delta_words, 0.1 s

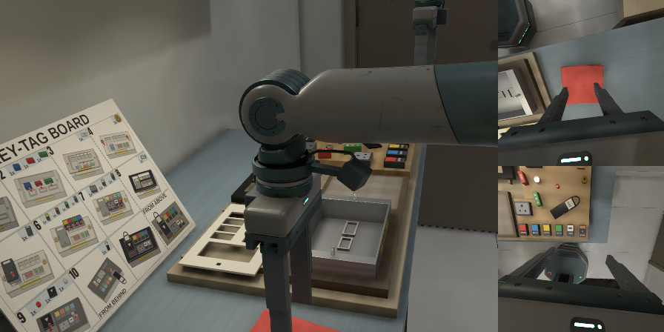R 422 268 1244, 0 100 0, 47 0 88, 128. L 24 391 511, 1 100 0, -41 0 -91, 64. Base. Camera 469, -3 36 93, 100 7 0

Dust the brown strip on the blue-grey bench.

R right 0 tipaway 0 L down 8 away 1 ccw 4
